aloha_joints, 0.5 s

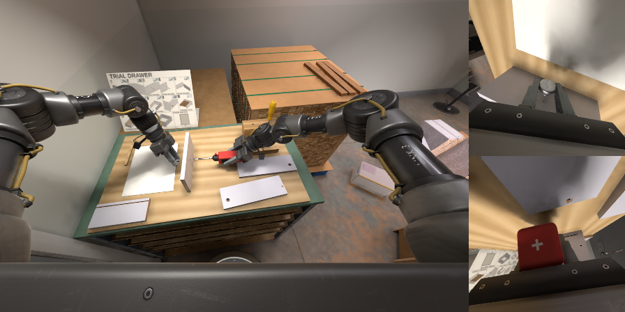R joints 86 16 -125 81 -7 23 -108, 551 35 945, -8 77 -63, -99 -10 0, 42. L joints 92 36 -114 82 -62 30 56, 531 257 960, -24 -35 -90, 95 8 -29, 30. Torso joints 823. Base. Head 0 52. Camera 126 0 1512, 61 0 -79, 0 -100 0
[1.611, 0.628, -1.984, 1.425, -1.089, 0.517, 0.976, 0.27, 1.503, 0.271, -2.174, 1.414, -0.121, 0.400, -1.885, 0.38, 0.823, 0.000, 0.000, 0.000, 0.000, 0.909]

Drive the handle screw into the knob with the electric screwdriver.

[1.605, 0.607, -1.976, 1.416, -1.088, 0.514, 0.989, 0.00, 1.496, 0.259, -2.172, 1.389, -0.121, 0.412, -1.885, 0.29, 0.823, 0.000, 0.000, -0.001, 0.000, 0.909]
